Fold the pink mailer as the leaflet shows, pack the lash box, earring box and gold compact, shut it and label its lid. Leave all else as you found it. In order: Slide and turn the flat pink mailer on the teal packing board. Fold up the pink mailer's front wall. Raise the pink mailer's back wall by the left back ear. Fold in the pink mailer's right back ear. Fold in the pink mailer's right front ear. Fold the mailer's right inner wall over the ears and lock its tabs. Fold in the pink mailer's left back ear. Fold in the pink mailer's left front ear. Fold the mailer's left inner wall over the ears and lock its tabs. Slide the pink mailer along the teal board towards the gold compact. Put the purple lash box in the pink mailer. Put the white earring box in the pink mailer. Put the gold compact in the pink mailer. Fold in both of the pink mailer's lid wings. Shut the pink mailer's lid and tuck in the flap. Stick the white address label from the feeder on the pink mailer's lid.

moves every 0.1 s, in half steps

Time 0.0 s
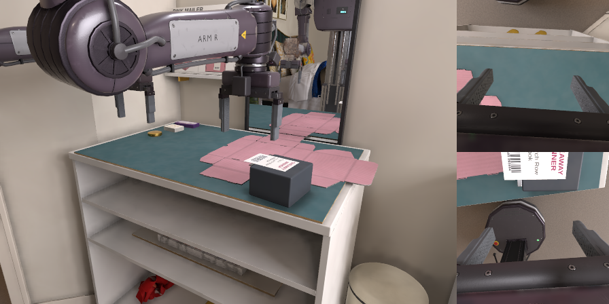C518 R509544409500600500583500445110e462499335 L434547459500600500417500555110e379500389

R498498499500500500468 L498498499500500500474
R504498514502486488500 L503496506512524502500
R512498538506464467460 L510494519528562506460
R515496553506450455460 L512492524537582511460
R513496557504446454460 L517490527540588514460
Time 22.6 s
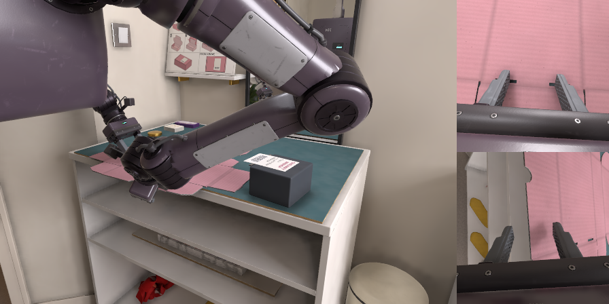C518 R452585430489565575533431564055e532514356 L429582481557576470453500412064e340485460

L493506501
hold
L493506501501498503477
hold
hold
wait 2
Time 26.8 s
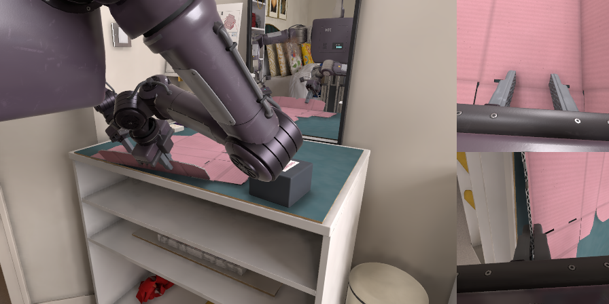C518 R461575445523579556531439573003e511533360 L431583485559576474460500408047e342485461

R559500547505482498500 L537504529502480501500
R562500542503482499500 L539504521502480501500
R564500534500480500500 L540504510502478501500
R566496521490480502500e539458491 L542504493502478501500
R570494510480480503500 L544504476502478501500
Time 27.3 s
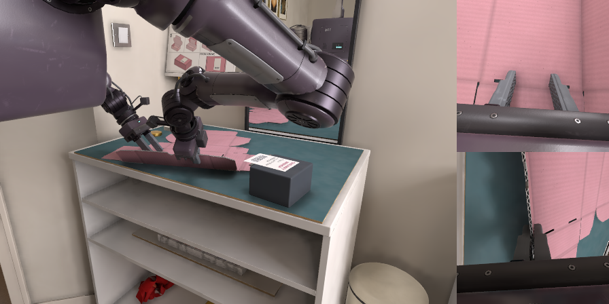C518 R478575456511581558516441579003e529514362 L441583488563577487480500402047e344488461

R570494496478480504500 L545504458502478501500
R569496485476478503500 L546504443502476501500
R566496478478478499500 L542504434502476501500
R561496478480476499500 L539504430500476500500
R558498481483472498500 L537504429500474500500
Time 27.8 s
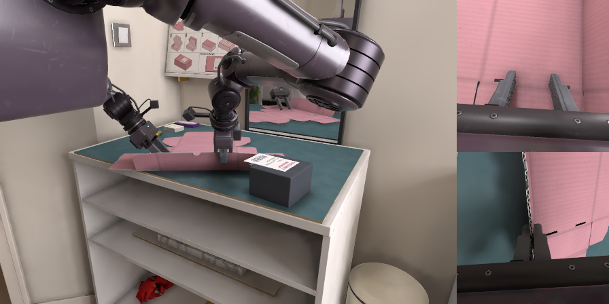C518 R496574452498591542497457590003e535507358 L453583474564577503504500400047e343491460

R553498485486470497500 L535506430500472500500e520518506
R549498492490468497500 L534506432500468500500
R546498499493464496500 L531506433500466500500
R538498509493462496500 L530506439500464500500
R531498519493462496500 L526506446497462501500
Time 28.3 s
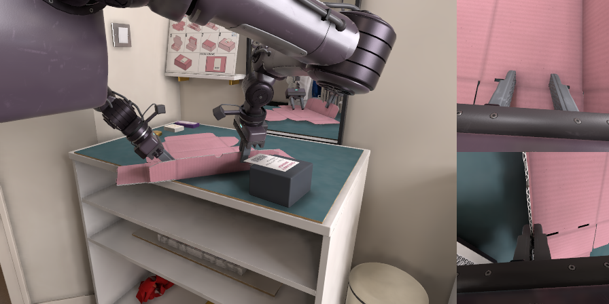C518 R509574452487594532467465588003e538501358 L461582458560576524536501407047e349498461

R521500525496460495500 L524506451497462501500
R516500529497460496500 L521506457498462499500
R510500532499460497500 L521506461498462499500
R505500537499460497500 L521506468500462500500
R499500540499462497500 L520506475500462500500
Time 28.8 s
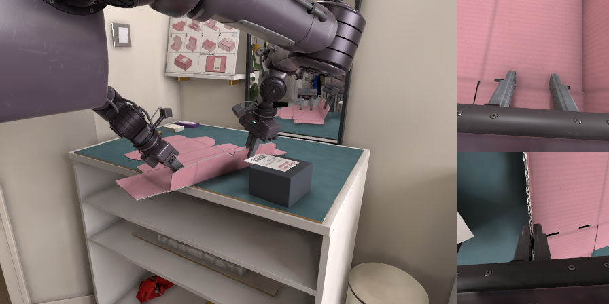C518 R513573461478594524439467572003e533496371 L466582450549576543565500424047e362509461

R494500545502462496500 L522506480499462502500
R490500544502460496500 L523506483497462501500
R489500542501462498500 L522506484500464500510
R490500527501478498500 L514506491500478500507
L506506497
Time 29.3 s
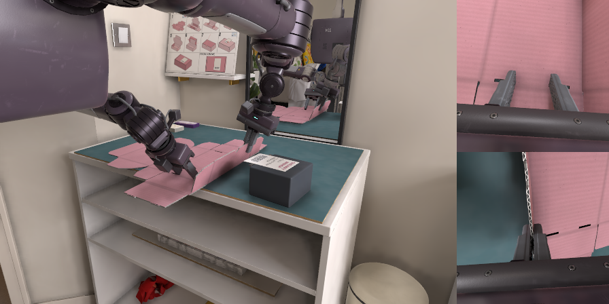C518 R512573472472595516419468549003e520491389 L470582446533576556586500449052e372525452

hold
R496500498501500498500 L501500498498500499500
R496502498 L492470498495494493500
L480440499489486483506
L458452498476472469500
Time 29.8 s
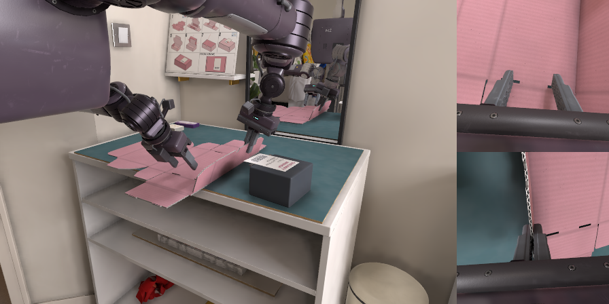C518 R512574472471595516419467549003e519491389 L468575446536577552589488457054e367527449

L443482497467460455510
L438496497462454453500
L438498497458454455515
L438502492454456462500e406476459
L439502491452456470504
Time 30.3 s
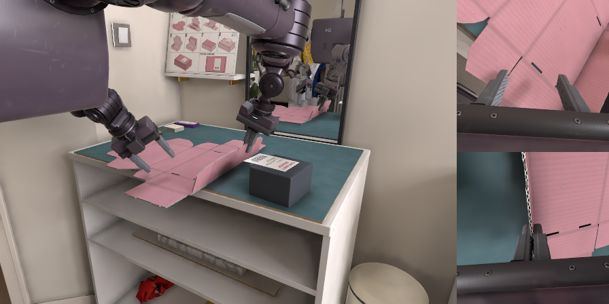C518 R512573472472595516419468549003e519490390 L451574445548579539583445511073e340518444

L438508490449456473500
L438510492446454474505
L444520504448454470500
L453532520452452466500
L468546535461458466500
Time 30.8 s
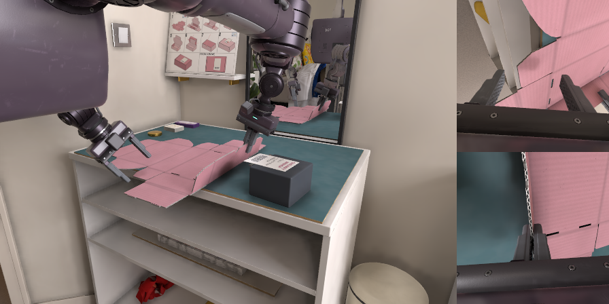C518 R512573472472595516419468549003e519490390 L436580448558578523548445569078e322504437

L486558544472466472500
L495544531484480483500
L500516509497494494503
hold
hold
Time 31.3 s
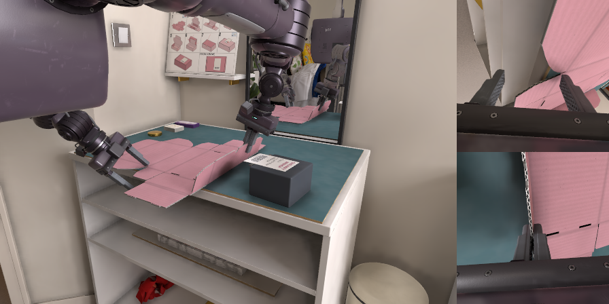C518 R511574472472595516419468549003e519490390 L435587453563574523532448579080e320504435

hold
hold
hold
L515494510
L530488520498500499500
L523478512496504500497
